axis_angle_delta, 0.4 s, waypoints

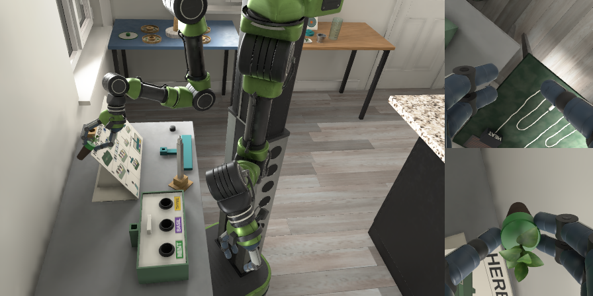R 465 -209 1107, 75 1 -67, 61 -42 68, 27, tips 0 -23 145, 12 22 146, -12 22 146. L 281 465 1155, -1 0 -100, -18 98 0, 38, tips 0 29 145, 12 -27 146, -12 -27 146. Base. Camera 613 828 1916, -44 -63 -64, -85 53 6

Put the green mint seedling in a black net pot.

right position: -1.9 16.5 0.0; rotation: 0.82 0.56 0.13 22.9; gripper: 1.3; thumb: 0.0 0.9 -0.3; index: 0.0 -0.8 -0.3; middle: 0.0 -0.9 -0.2
left position: 0.0 0.0 0.0; gripper: 3.7; thumb: 0.0 0.0 0.0; index: 0.0 0.0 0.0; middle: 0.0 0.0 0.0
base: 0.0 0.0 0.0
